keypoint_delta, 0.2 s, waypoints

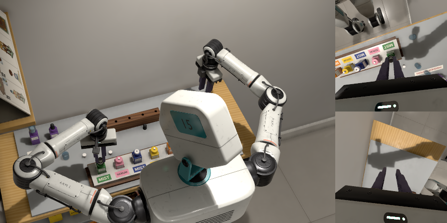R 262 1569 1285, 0 100 0, 49 0 -87, 36. L -156 1600 950, 0 100 0, -98 0 -18, 15. Base. Camera 1728, 5 80 60, 100 -7 0

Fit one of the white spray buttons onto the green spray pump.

R500500500 L500502500507499501493499499 B500500500
